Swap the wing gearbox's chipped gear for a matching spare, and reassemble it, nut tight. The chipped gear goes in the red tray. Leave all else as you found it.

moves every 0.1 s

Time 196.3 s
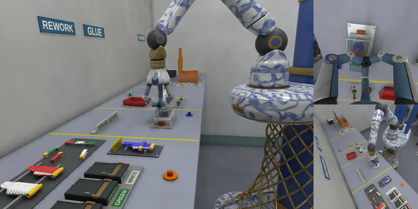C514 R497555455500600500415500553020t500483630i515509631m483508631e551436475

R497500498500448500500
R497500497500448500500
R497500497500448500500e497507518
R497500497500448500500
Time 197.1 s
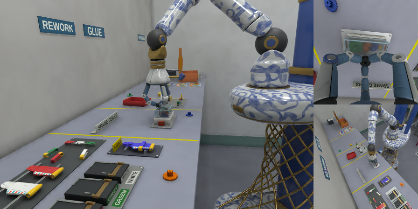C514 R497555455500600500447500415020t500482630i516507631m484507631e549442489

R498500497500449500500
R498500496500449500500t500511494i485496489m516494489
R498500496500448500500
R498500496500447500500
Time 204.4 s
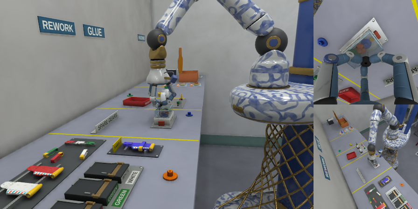C514 R497555455500600501401500488020t500483630i515509631m482506631e551438481

R497500497500448500500
R497500496500448500500
R497500496500448500500
R498500496499448500500
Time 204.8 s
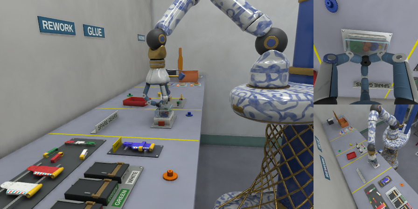C514 R497555455500600501446501416020t500482630i517507631m484506631e549441488

R498500496499448500500i485494489e497511519
R499501496500447500500e496512518
R499501496500447501500e496512516
R499500496500448501500t500511494i483495489m515496489e497512516
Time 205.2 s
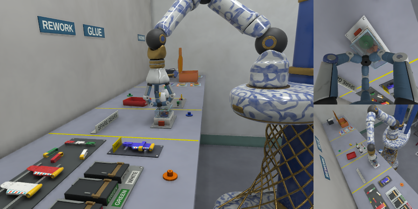C514 R496555455500600501512500401020t500482630i518506631m485507631e548446496

R499500496500448500500
R499499496500448500500
R500499496500448500500
R500498496500448500500e498514515
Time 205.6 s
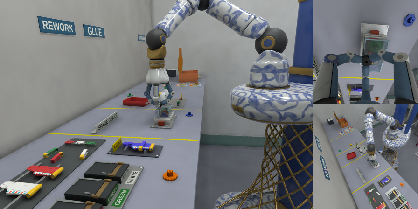C514 R496555455500600501584500445020t500483630i519507632m486509631e547451502

R500498497500450500500i481495488m514493489e498515515
R500498497499459500500
R500498497499470500500
R500498497500484501500
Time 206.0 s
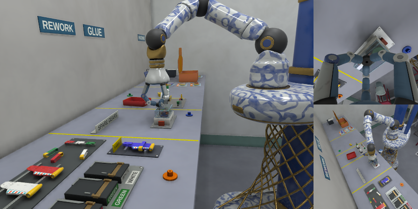C514 R496554455500600500600499504020t500484630i519508632m486509632e546456507

R500498497500494501500
hold
hold
R500497498i481493486m514491488
R500496498
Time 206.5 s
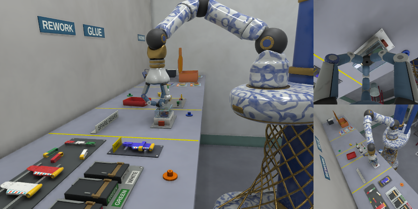C514 R496554455500600500600500509020t500484630i519509632m485509632e546456508

hold
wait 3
Ri480494486
hold
hold
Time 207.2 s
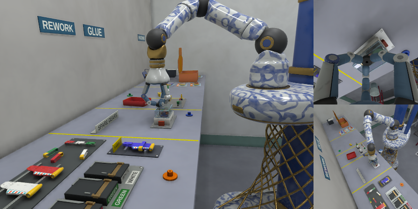C514 R496554455500600500600500509020t500484630i518509632m485509632e547456508

R500496497500502500500t500504498i489497494m508495495
R500497497500503500500t500499500i500499500m501500500
R500497498500505500500i501500500m500501500
R500499498500510499500t500497500i501500500m499501500
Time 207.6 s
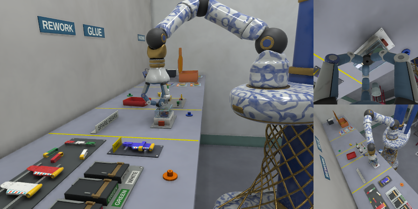C514 R496554455499600500600501506022t500484630i520510634m485509632e547456507

R500500499500527499500t500497500i501501499m497502500
R500500499500545500500t500497500e502489490
R501500499500553500500t500494501i502503499m495503500
R500500500500555500500i501504499m496502500
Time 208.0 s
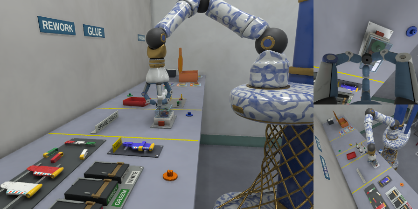C514 R496554454500600500587500451028t500480631i522511633m482511632e547452503

R500500500500555500500t500496501m496502500
R500499500500554500500t500498501i499501500
R500499500499555500500t500499501i499499500e503489486
R500500500499554500500
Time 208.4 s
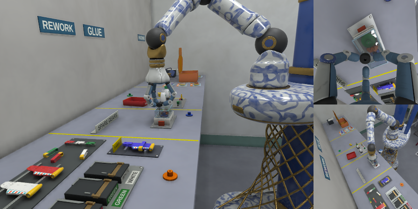C514 R496554454500600500533500406035t500476632i523514632m479513632e548446496

R500500501500554500500i499499500
R500500500500555499500
R501500500500554500500
R500500500500554500500e502492485
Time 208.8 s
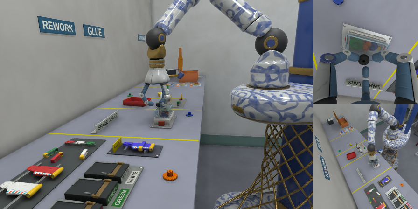C514 R496554454500600500444500417034t500475632i522513632m478513632e550441488

R500499500500554500500
R500500501499555500500
R500500500500555500500
R500500500500554500500
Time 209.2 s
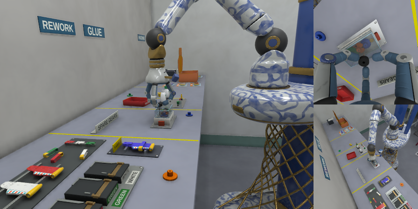C514 R496554454500600500403500474034t500475632i522512632m478513632e550438480

R500500500500554500500
R500500501500555500500e502496486
R500499501500554500500
R500500500500554501500
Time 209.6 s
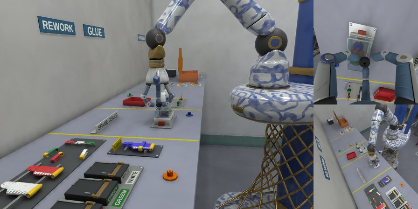C514 R496554454500600500421500561034t500475632i522512632m478513632e551436474

R500500499500555501500
R500500500500555500500
R501500501500554500500e502498486
R501500500500554500500
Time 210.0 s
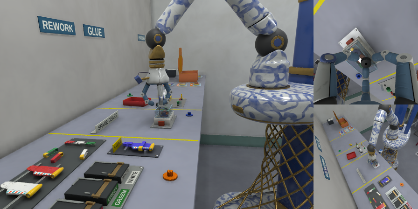C514 R496554454500600500482500598034t500475632i522513632m478513632e552435466

R500500500500554501500
R500500500500554501500
R500500500500554500500
R500500500500552500500e501500487
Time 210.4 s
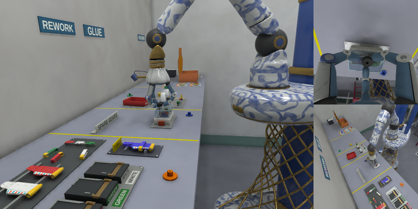C514 R496554454500600500567500574034t500475632i522513632m478513632e553435459

R500500500500543500500
R500500500500531500500
R500500500500517500500
hold
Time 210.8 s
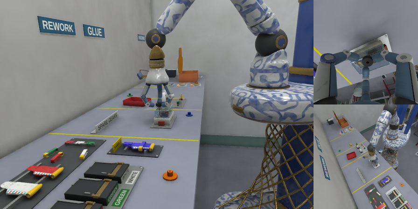C514 R496555454500600500594500534034t500475632i522512632m478513632e553435456

hold
R500500500501497500500t500502500i498499500m502499500
R500500500501493500500t500508500i493496500m507496500
R500500500500479500500t500503500i497498500m503498500
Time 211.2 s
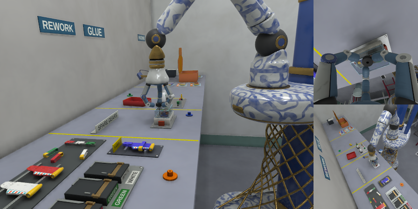C514 R496555454500600501593499538030t500478632i520512633m480512632e553435455

R500500500500464500500t500502498i495497497m504497497
R500500500500455500500t500504496i491494493m508495494
R500500500500450500500t500509493i485491488m514492489
R499499500500448500500t500509495e498500518
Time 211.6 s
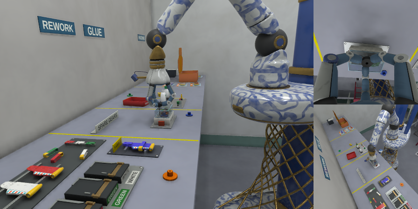C514 R496555455500600500552500585020t500483629i516510631m483509630e553435460

R499499499500448499500t500508497i485491490m516492490
R499499499500448499500
R498499499500448500500
R498499499500448500500m516492489
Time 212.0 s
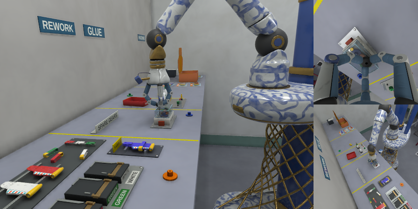C514 R497555455500600500477500597020t500484629i515510631m483508631e552435467

R498500499500448500500t500508496i485491489m517492488e498503518
R497500498500448500500
R497500498500448500500
R497500498500448500500
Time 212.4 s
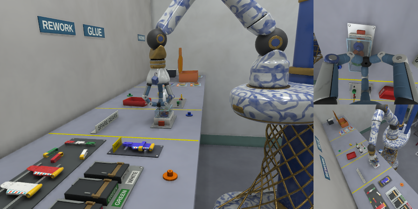C514 R497555455500600501415500553020t500484630i515509631m482507631e551436474

R497500498500448500500
R497500498500449500500
R497500497500448500500e497507519
R497500497500448500500t500510494i487493489m518495488
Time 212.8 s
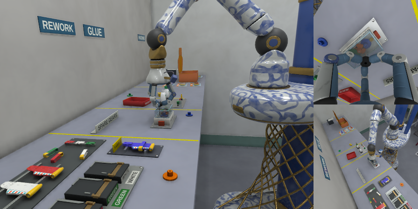C514 R497555455500600501402500478020t500483630i515508631m482507631e550438481

R497500497500448500500
R497500497500448500500
R497500497500448500500
R498500496500448500500e496510519
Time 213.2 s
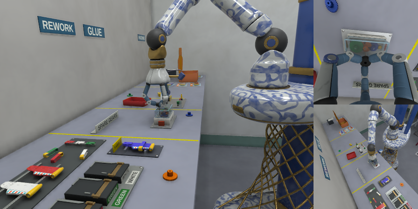C514 R497555455500600501446501416020t500482631i516507631m483507631e549441488

R498500496500448500500
R498500496499448500500
R498500496499448500500i485495490m515495489
R498499496500448500500
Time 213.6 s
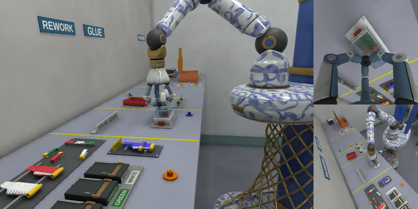C514 R497555455500600500521500402020t500482631i517507631m484507631e548446496

R498499496500448501500e497514516
R498498496500448501500e497515517
R499498496500448500500
R499498496500449500500
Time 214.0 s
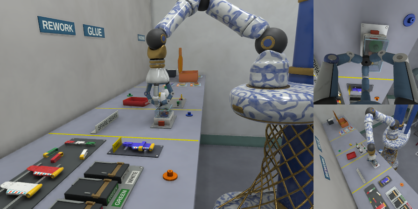C514 R496554455500600501584500446019t500483631i518508632m485508631e547452503

R499497497500450500500t500510493i482494488m513494490
R499497497500458500500
R499498497500470500500e498510508
R500498497500484500500
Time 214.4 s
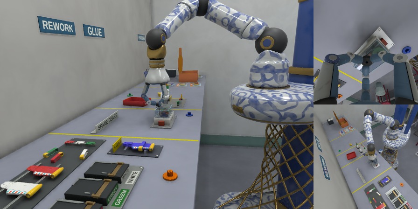C514 R496554455500600501600500504019t500484630i517510632m485509631e546456507

hold
hold
Rt500506496i486493491m511494493
R500499497499502500500t500502499i495498498m504498498
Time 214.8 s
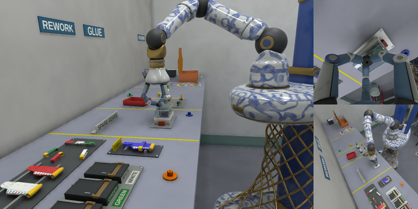C514 R496554455500600501600500509019t500484630i517510632m485509631e546457508

R500499497500505500500t500499500i500500501m499500500
R500500497500510500500t500498500i501501500m499501500
R500500498500527500500t500498500i501501499m498501499
R501501499500545500500t500497500i500501499m498501500
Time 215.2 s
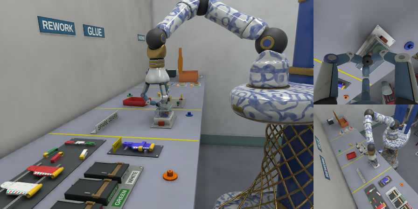C514 R496554455500600500598501480024t500482630i521511633m484510631e546455506

R501500499500554500500t500495501i502502499m496502500e502487487
R500500499499555500500t500494502i502503499m496502501
R500500500499555500500t500495502m496502501
R500500500500555499500i500501500
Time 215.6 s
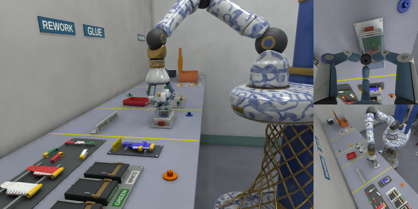C514 R496554454499600500560500420032t500477632i523513632m480512632e548449500

R500499500500555499500
R500499500500555500500i499499500e503488484
R500499500500554500500
R500500501500554500500
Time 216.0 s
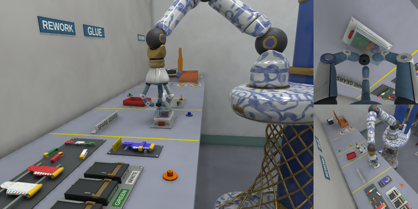C514 R496554454500600500472500404034t500475632i522513632m479512632e549444493

R500500500500554500500
R500499500499555500500
R500499500499554500500e503492485
R500500500500554500500
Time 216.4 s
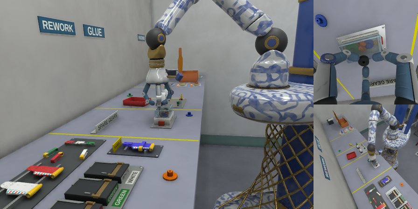C514 R496554454500600500411500455034t500475632i522513632m479512632e550440485

R500500500500554500500
R500500500500555500500
R500499501500555500500e502495485
R500500500500554500500
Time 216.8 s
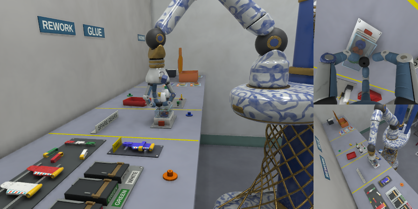C514 R496554454500600500406500535034t500475632i522513632m479512632e551437477

R501500500500554500500
R500499500500555501500
R500499500500554501500
R500500500500554500500e502498486
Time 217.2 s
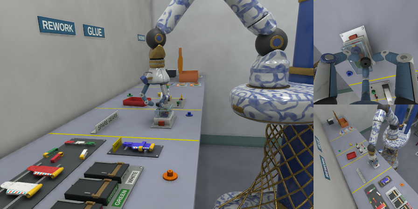C514 R496554454500600500461500592034t500475632i522513632m479512632e552435470

R500500500500554500500
R500500500500555500500
R501499500500555501500
R501500500500554501500
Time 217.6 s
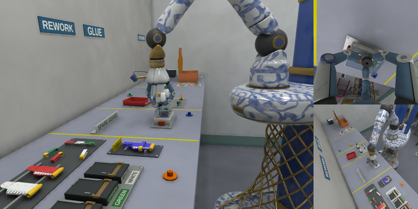C514 R496554454500600500542500591034t500475632i522513632m479512632e553435463

R500500500500554500500e501500487
R500500500500553500500
R500500500500543500500
R500500500500530500500
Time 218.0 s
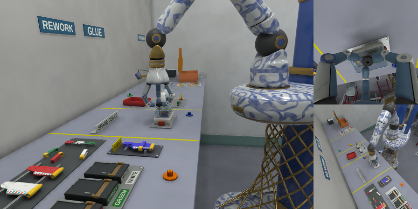C514 R496554454500600500590500543034t500475632i522513632m479512632e553435457

R500500501500516500500
hold
hold
R500499500500500500500
hold
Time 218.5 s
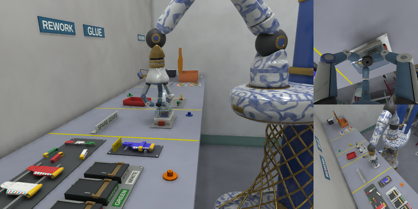C514 R496554454500600500594500534034t500475632i522513632m479512632e553435456

R500500500t500503500i498499500m502499500
R500500500500498500500t500508500i493496500m507496500
R500500500501494500500t500503500i497498500m503499500
R500500500501479500500t500503498i495497497m505497497
